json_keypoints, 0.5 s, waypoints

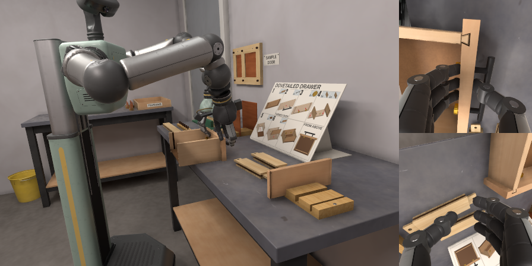R 547 -302 919, 16 41 -90, -19 90 38, 24, tips 0 -21 145, 23 20 147, 0 20 146, -23 20 147. L 499 -41 885, -6 -2 -100, 97 23 -6, 12, tips 0 16 144, 23 -13 146, 0 -13 146, -23 -13 146. Base. Camera 442 -1158 1141, 1 97 -22, 100 -2 -7
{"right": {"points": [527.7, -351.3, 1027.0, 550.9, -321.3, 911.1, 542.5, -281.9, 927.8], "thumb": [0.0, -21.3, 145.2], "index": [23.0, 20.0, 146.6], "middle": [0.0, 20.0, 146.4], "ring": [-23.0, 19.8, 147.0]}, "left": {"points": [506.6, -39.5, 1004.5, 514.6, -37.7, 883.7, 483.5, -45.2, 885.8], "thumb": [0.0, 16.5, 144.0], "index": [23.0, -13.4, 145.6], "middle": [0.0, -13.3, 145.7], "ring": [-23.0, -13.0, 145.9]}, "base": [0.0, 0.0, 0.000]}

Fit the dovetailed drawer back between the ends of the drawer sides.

{"right": {"points": [647.1, -312.4, 1058.5, 651.4, -323.5, 937.1, 636.2, -282.9, 940.7], "thumb": [0.0, -21.2, 145.3], "index": [23.0, 19.6, 146.5], "middle": [0.0, 20.1, 146.4], "ring": [-23.0, 19.5, 147.0]}, "left": {"points": [506.8, -39.0, 1002.7, 508.8, -38.4, 882.4, 489.4, -43.1, 883.7], "thumb": [0.0, -6.3, 133.3], "index": [23.0, 0.3, 139.9], "middle": [0.0, -0.6, 140.7], "ring": [-23.0, 0.7, 140.1]}}
